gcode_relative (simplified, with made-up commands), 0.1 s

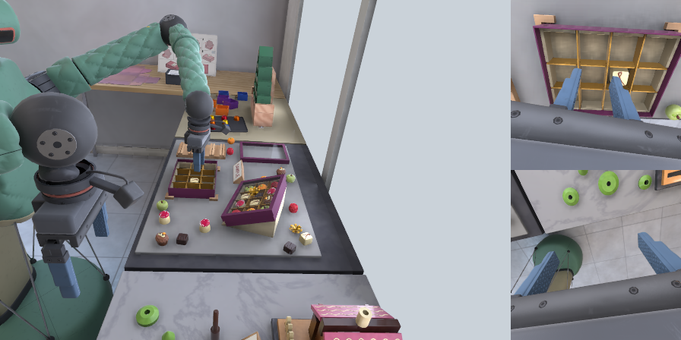R 544 -564 1051, 0 0 -100, 0 -100 0, 110. L 661 11 891, 0 0 -100, -18 -98 0, 40. Base. Camera 744 -923 1428, 10 86 -50, 99 -6 9

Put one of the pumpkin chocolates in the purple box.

T1 G91 G1 X0.2 Y0.5 Z0.2
T2 G91 G1 X9.2 Y27.1 Z-0.2 A-0.1 B0.0 C-7.1 S44.5
